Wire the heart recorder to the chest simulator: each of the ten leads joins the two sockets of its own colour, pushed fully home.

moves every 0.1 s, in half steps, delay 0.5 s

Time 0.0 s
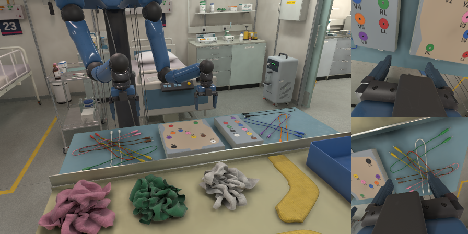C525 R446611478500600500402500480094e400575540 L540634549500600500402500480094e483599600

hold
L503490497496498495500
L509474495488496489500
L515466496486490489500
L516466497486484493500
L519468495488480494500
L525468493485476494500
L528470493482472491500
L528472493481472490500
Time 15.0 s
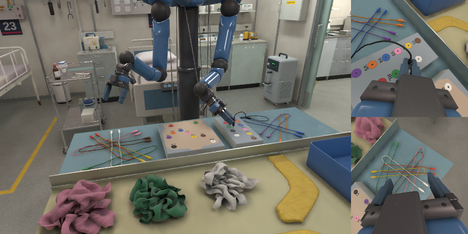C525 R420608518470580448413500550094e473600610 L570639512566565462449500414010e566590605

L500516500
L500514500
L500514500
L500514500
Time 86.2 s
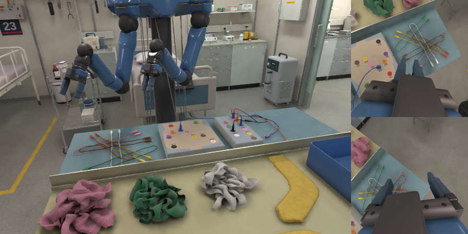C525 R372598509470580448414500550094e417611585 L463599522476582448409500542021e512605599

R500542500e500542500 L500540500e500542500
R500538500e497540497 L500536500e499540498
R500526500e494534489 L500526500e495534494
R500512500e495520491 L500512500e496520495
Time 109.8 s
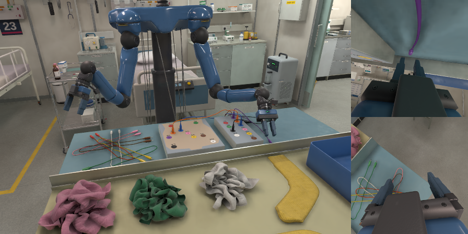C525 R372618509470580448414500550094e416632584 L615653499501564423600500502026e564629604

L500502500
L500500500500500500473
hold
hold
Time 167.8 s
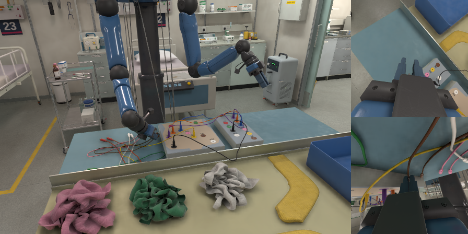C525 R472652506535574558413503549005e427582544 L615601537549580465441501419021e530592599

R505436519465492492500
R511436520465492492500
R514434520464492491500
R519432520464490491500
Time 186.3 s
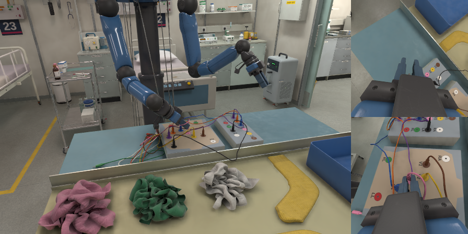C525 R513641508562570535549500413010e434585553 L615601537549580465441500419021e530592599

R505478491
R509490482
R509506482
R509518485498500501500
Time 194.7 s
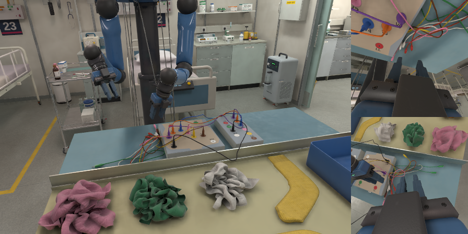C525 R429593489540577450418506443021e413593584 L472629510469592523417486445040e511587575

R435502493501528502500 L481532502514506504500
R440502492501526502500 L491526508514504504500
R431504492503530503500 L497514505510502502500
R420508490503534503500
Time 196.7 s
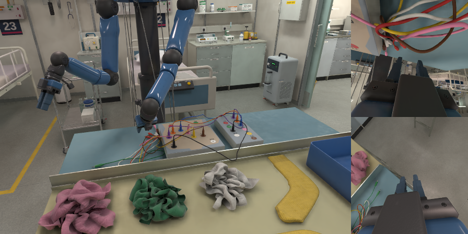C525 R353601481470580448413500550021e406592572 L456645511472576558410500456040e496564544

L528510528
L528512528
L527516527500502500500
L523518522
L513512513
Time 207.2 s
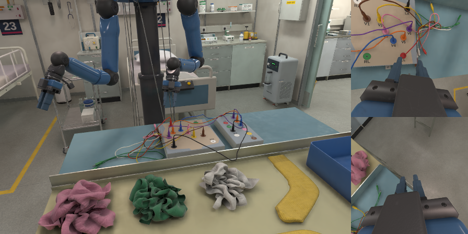C525 R353601481470580448413500550021e406592572 L490624536487584448401484500040e534587637

L475504451532482510500
L474508452532484510500
L473514455532484510500
L473520455530482512500
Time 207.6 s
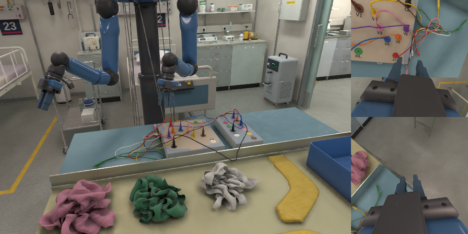C525 R353601481470580448413500550021e406592572 L483619525484594470405477479040e522593614

L475526456530482512500
L476528458530482512500
L476532461530482512500
L478536464532482510500
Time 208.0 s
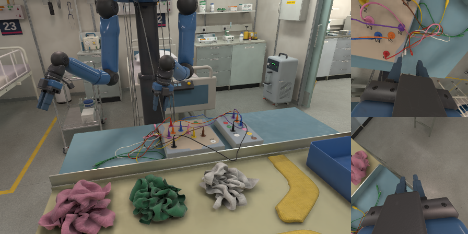C525 R353601481470580448413500550021e406592572 L478621514478597492411477461040e514592592

L478540466532482510500
L479542471530482512500
L481544477527484511500
L485544484526484510500
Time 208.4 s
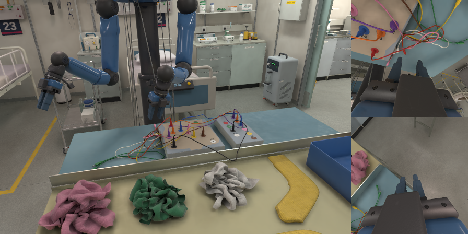C525 R353601481470580448413500550021e406592572 L472626505471595510418481446040e510587575

L488544494525486508500
L493542504522488508500
L496528508514492504500
L501512507506496501500
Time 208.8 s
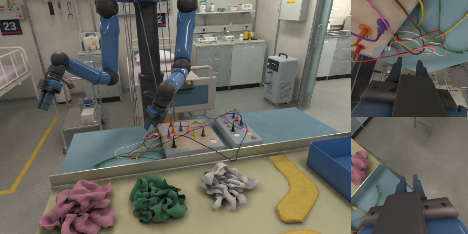C525 R353601481470580448413500550021e406592572 L467635497460587528428489431040e508578559

hold
hold
hold
hold
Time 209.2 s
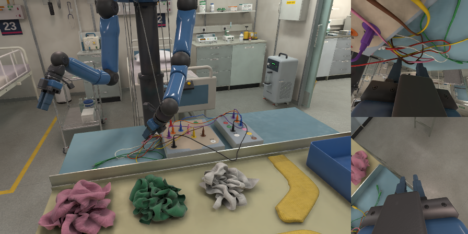C525 R353601481470580448413500550021e406592572 L464645495450577540437499422040e507567544

L501500517
L503502536
L504504546
L504504546
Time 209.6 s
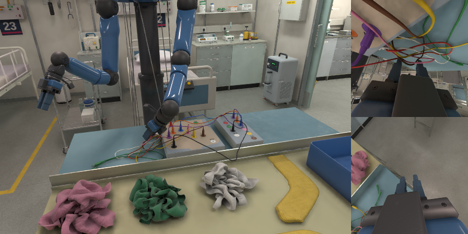C525 R353601481470580448413500550021e406592572 L464646496450577540438500422040e507565543

L504508546
L504510543
L504512540
L503512536
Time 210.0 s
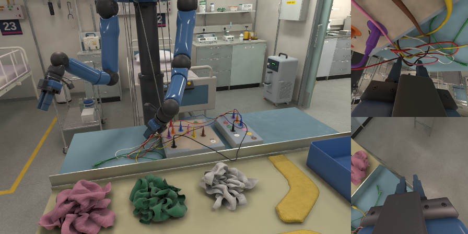C525 R353601481470580448413500550021e406592572 L465646501450577540438500422040e508571549

L503508523
hold
hold
hold
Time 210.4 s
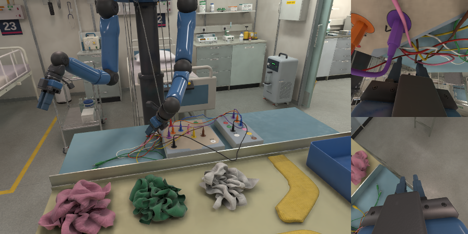C525 R353601481470580448413500550021e406592572 L466648510450577540438500422040e510580561

L514480501496498501500
L529460504490498500500
L548450508483498498500
L564446509477496498500
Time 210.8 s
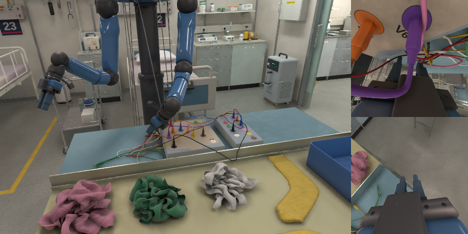C525 R353601481470580448413500550021e406592572 L466649514450577540438500422040e511583566

L576444510475494497500
L581444511473494496500
L584446509471494493500
L587450509470494491500
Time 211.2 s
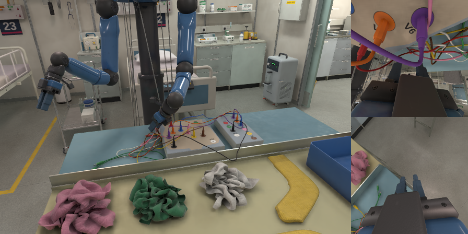C525 R353601481470580448413500550021e406592572 L471644515450579535438496421040e512585571

L590454509468492490500
L594454508466490487500
L596456510467492485500
L600460512470494483500
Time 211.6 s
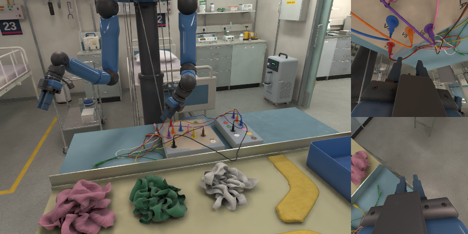C525 R353601481470580448413500550021e406592572 L488631517451585516442482421040e518590585

L601464510474494480500
L603468512477492478500
L604470513481494477500
L604470513485496476500
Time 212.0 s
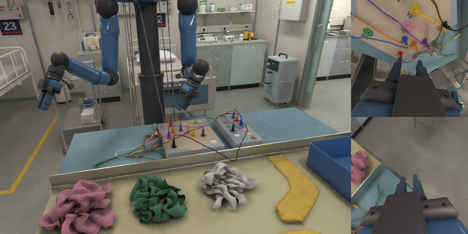C525 R353601481470580448413500550021e406592572 L508621519458590491445467424040e520593598

L605474515490494475500
L608478518493494475500
L608480518497496477500
L608480518497496477500
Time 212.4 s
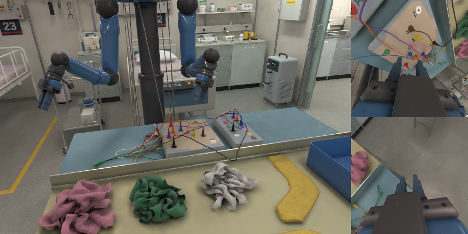C525 R353601481470580448413500550021e406592572 L530613522473592471443461428040e519593605

L610484518495494475500
L610486518494494474500
L610488518494492471500
L610488518494492471500
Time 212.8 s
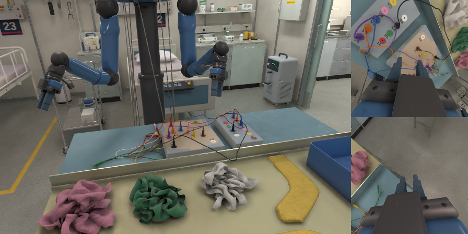C525 R353601481470580448413500550021e406592572 L550608525488593464439465429040e520593605

L610490518497492471500
L612492520499490470500
L603494519500490472500
L591496516503490472500
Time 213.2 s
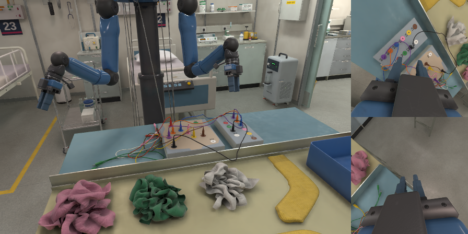C525 R353601481470580448413500550021e406592572 L577604530508591460436474427040e524593601

L574496515503490472500
L553496511504492476500
L529498507503494485500
L511498501
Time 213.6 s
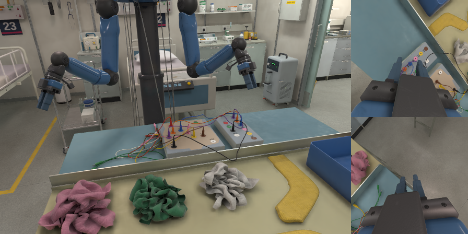C525 R353601481470580448413500550021e406592572 L598602533527587459437484424040e528592600

hold
hold
L500500500 B500501500
B500508500
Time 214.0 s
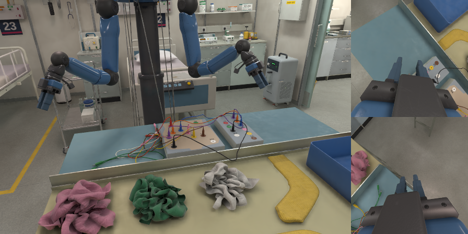C525 R353601481470580448413500550021e406592572 L615601537547580464441499420040e530592599

B500520500
B500533500
B500541500
B500543500
B500538501
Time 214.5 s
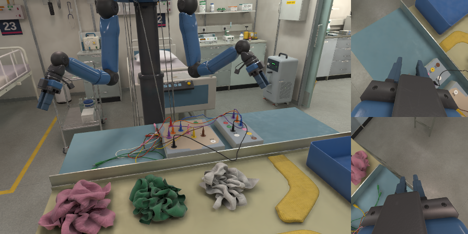C525 R353601481470580448413500550021e406592572 L615601537549580465441500419040e530592599

B500527501
B500513500
hold
hold
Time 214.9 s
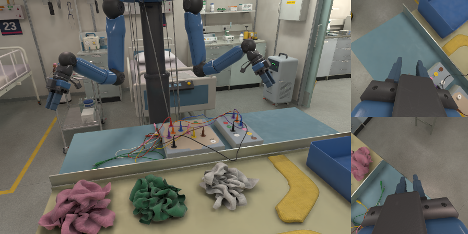C525 R364602483471580448413500550021e418592575 L626600539549580465441500419040e542592602

hold
hold
hold
hold
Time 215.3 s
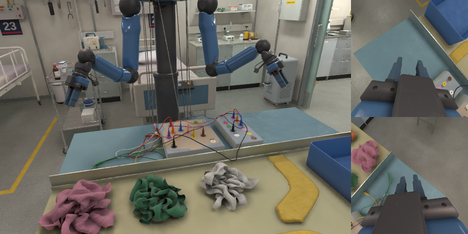C525 R381600486469580448413499550021e431592578 L643602543548580465441499419040e555592604

hold
hold
hold
L470490498507504505500
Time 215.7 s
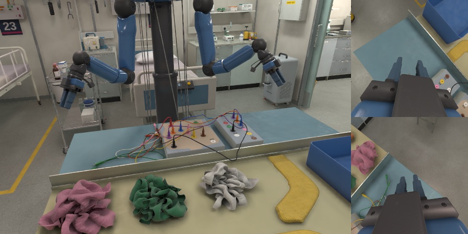C525 R376602486470580448413500550021e430592577 L638600542549580465441500419040e554592604

L449486498515508509500
L434490495516508510500
L420496493517508512500
L405498495517508512500
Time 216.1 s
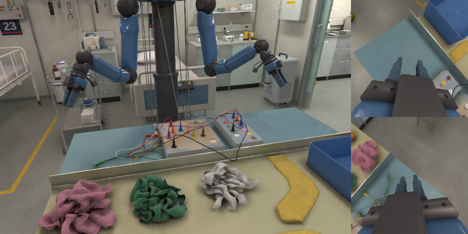C525 R379600486470580448413500550021e431592577 L641601543549580465441500419040e554592604

L397498494516510510500
L393500492512510508500
L394502491507510505500
L397504488500512500500
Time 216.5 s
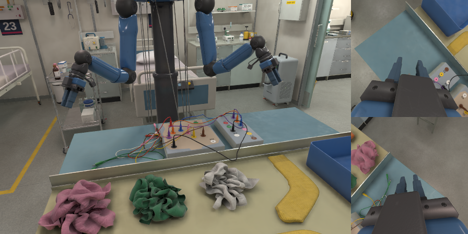C525 R378601486470580448413500550021e431592577 L630599542543585469438503422040e553592603

L399506487492514496500
L399508487490514498500
L397508488490514500500
L396510487488516504500
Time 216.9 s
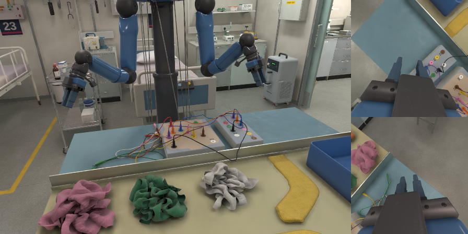C525 R378601486470580448413500550021e431592577 L611599540536590476433507426040e549593605

L395512485489516509500
L395514485491516515500
L395518488494516518500
L395520488499514521500
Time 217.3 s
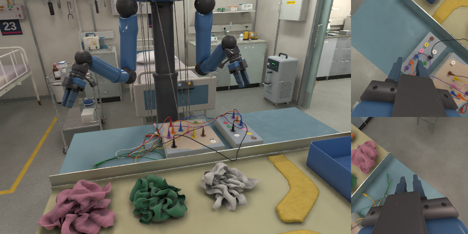C525 R378601486470580448413500550021e431592577 L586600537534589471426507433040e542593616

L393522489502514524500
L392522490506512526500
L391524493512512527500
L391526493517512527500
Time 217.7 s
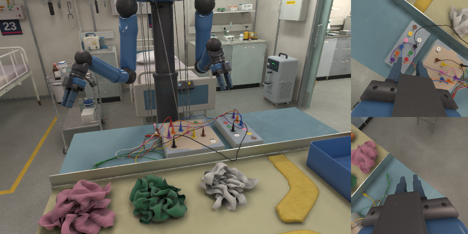C525 R378601486470580448413500550021e431592577 L563602534525588461418498442040e542592625

L392530495522510526500
L395530495526510523500
L396532499529510520500
L399534500532510517500
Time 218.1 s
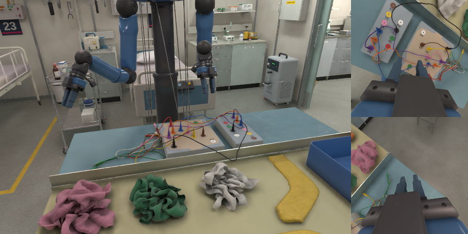C525 R378601486470580448413500550021e431592577 L539607532507592460415484450040e545592624

L400536501534512513500
L403536502536512509500
L406538502536512507500
L410540501534514503500
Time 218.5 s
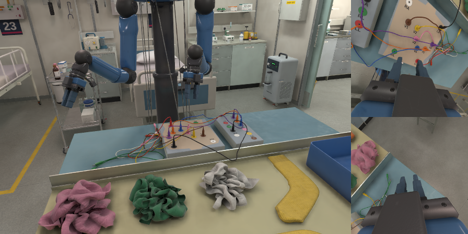C525 R378601486470580448413500550021e431592577 L516613531487596475414477454040e544593614

L416542504534514501500
L427538505534514498500
L440534505533516493500
L447532505532516492500
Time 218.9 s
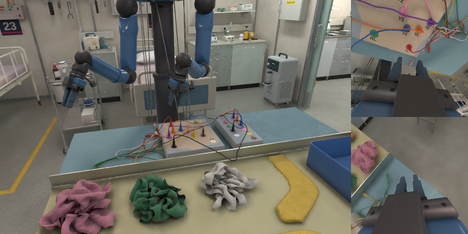C525 R378601486470580448413500550021e431592577 L497620531478597498413479455040e537592599

L453530505531516493500
L453534505526514500500
L453538505519510505500
L462538508516508507500
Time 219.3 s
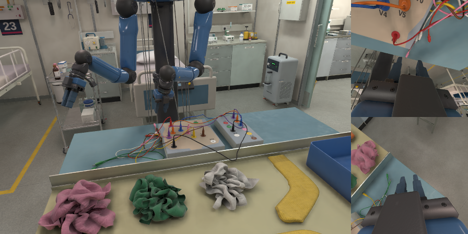C525 R378601486470580448413500550021e431592577 L476630532479593530408492461040e527587583

L476534509513506510500
L488526510509506508500
L496514508505502503500
hold
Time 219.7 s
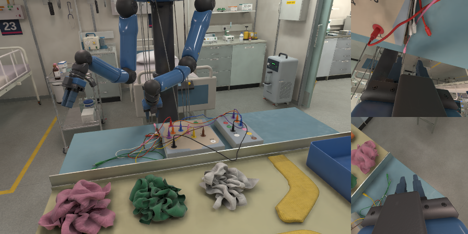C525 R378601486470580448413500550021e431592578 L465638533488584553404504472040e515576568

L503500500500500500500
hold
L500500500
hold
